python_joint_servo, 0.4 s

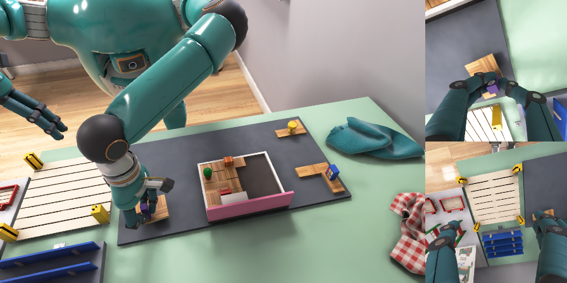R joints 132 60 -78 93 111 -98 -26, 510 -118 223, 0 0 -100, 0 100 0, 126, tips 0 -75 146, 12 74 147, -12 74 147. L joints 126 44 -100 68 -69 77 34, 616 99 61, -1 0 -100, 98 -22 -1, 6, tips 0 12 144, 12 -8 145, -12 -14 146. Torso joints 380. Base. Camera 867 251 542, -68 1 -74, 7 100 -4
right.servo_j([2.296, 1.042, -1.354, 1.623, 1.939, -1.715, -0.452])
right.gripper.move(0.126)
right.move_thumb(0.000, -0.075, 0.146)
right.move_index(0.012, 0.074, 0.147)
right.move_middle(-0.012, 0.074, 0.147)
left.servo_j([2.197, 0.762, -1.748, 1.189, -1.197, 1.345, 0.598])
left.gripper.move(0.006)
left.move_thumb(0.000, 0.012, 0.144)
left.move_index(0.012, -0.008, 0.145)
left.move_middle(-0.012, -0.014, 0.146)
torso.move(0.380)
base.move(0.000, 0.000, 0.000)

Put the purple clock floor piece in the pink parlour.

left.servo_j([2.316, 1.108, -1.834, 1.470, -1.139, 1.376, 1.053])
left.gripper.move(0.000)
left.move_thumb(0.000, 0.003, 0.140)
left.move_index(0.012, -0.005, 0.144)
left.move_middle(-0.012, -0.002, 0.142)
